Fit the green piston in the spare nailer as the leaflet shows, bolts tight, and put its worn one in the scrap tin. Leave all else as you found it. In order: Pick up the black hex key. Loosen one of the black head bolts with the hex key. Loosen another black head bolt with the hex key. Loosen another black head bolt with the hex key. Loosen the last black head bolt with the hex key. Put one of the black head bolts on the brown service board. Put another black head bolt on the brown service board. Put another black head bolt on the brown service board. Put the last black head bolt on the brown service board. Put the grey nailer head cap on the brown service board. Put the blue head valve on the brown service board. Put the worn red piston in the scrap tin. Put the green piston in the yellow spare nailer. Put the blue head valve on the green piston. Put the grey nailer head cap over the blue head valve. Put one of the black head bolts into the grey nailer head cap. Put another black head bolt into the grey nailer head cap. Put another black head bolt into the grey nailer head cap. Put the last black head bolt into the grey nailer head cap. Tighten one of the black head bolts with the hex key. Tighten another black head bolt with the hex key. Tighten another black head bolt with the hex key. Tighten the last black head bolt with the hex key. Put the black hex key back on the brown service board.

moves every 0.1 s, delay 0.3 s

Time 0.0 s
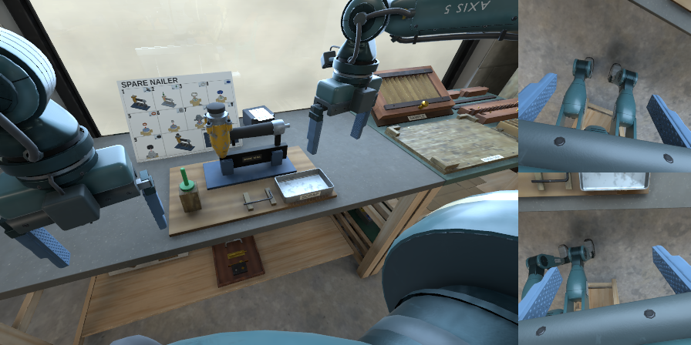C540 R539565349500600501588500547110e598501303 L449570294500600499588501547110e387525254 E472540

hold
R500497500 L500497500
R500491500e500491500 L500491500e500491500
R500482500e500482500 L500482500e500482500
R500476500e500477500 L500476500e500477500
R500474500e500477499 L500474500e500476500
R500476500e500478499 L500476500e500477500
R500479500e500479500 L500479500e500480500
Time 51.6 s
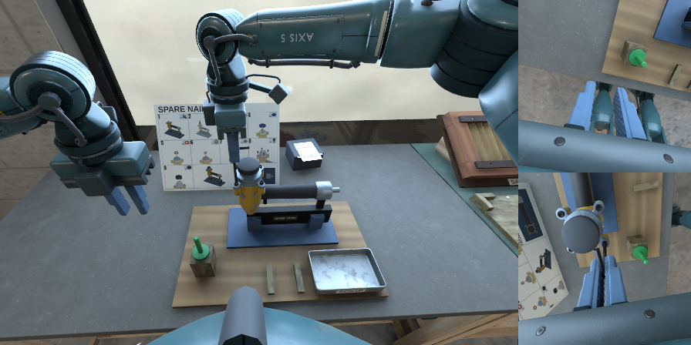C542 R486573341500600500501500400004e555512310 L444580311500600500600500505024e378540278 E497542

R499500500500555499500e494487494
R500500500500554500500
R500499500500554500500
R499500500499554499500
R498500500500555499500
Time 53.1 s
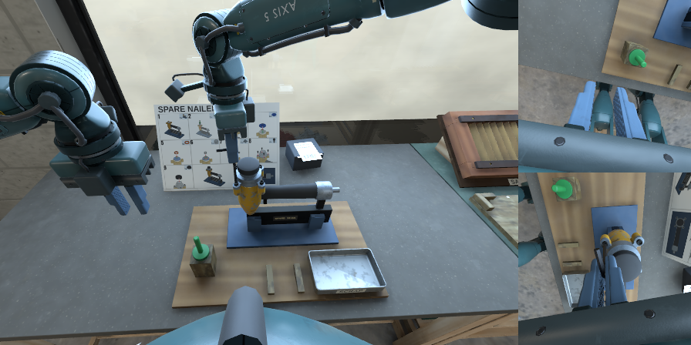C542 R486573341500600500488500599004e545495300 L444580311500600500600500505024e378540278 E497542

hold
hold
hold
R500502501499478500500
R500501500500455500500
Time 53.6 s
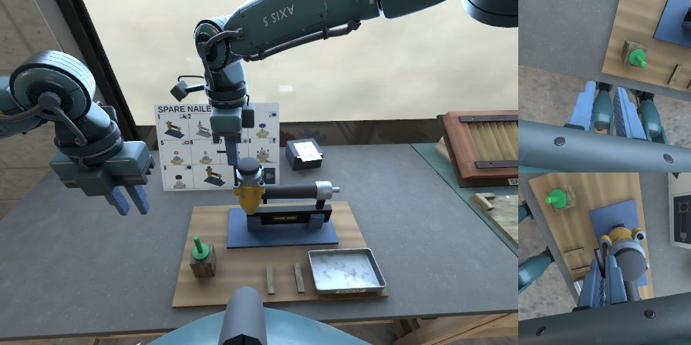C542 R486575341500600500499500600004e544496300 L444580311500600500600500505024e378540278 E497542

R501501500500446501500
R501501500500445501500
R501501500500446501500
R501501500500446501500
R501501500500446501500e506509506
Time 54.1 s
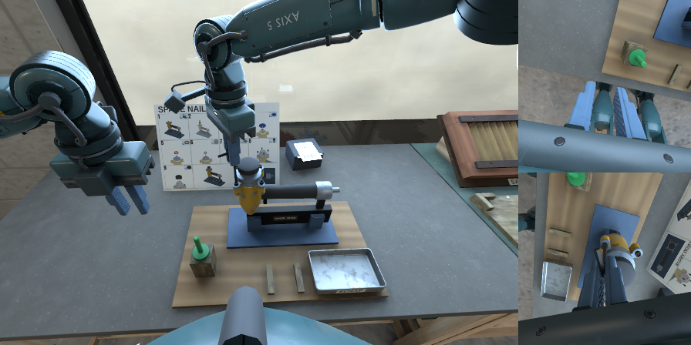C542 R486575341500600500441500581004e547499303 L444580311500600500600500505024e378540278 E497542

R500501500500445500500
R500501500500445500500
R501501500500446501500
R501501500500446501500
R501501500500446501500
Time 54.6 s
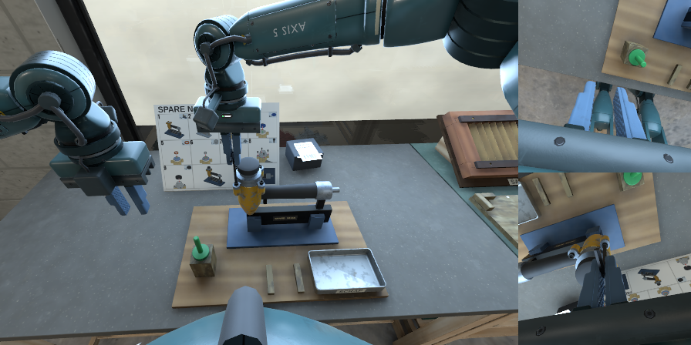C542 R486575341501600500400501493004e551504306 L444580311500600500600500505024e378540278 E497542

R501501501499446501500
R501501501499446501500e503509504
R500501501500446500500
R500501501500446500500
R500501501500446500500
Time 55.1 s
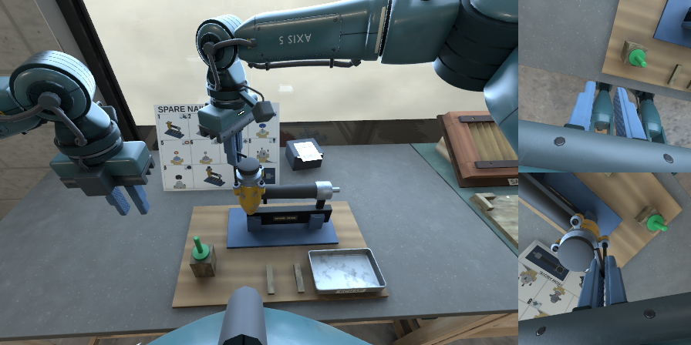C542 R486575341500600500461500408004e555511310 L444580311500600500600500505024e378540278 E497542

R500501501500446501500
R500501501500446501500
R500501501500446501500e501505502
R499501501500447500500
R499501501500447500500
